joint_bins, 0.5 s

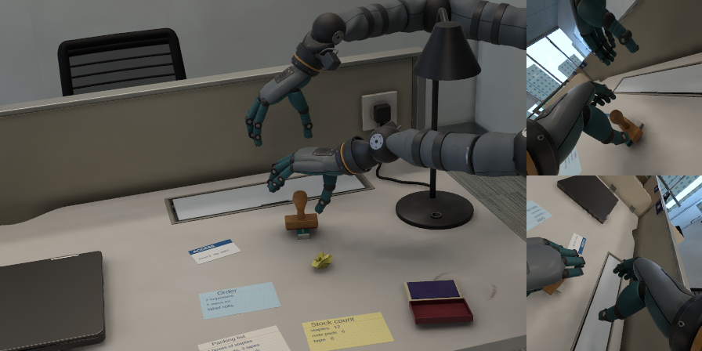R joints 101 50 -98 70 -103 62 -150, 597 -319 160, -3 -4 -100, 99 -11 -2, 83, tips 15 -3 125, 21 96 125, 4 96 125, -12 96 122, -28 97 106. L joints 76 -11 -88 44 47 -24 33, 595 -219 78, 31 -29 -91, -67 61 -42, 74, tips 15 -3 125, 21 -91 125, 4 -92 125, -12 -92 122, -27 -93 108. Torso joints 624. Camera 926 1029 726, -19 -89 -42, -97 24 -7

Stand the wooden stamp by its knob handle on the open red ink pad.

128 128 128 128 128 128 128 223 128 128 128 128 128 128 128 128 128 128 128 128 128 128 128 127 131 128 133 123 126 133 196 128 128 128 128 128 128 128 128 128 128 128 128 128 128 128 128
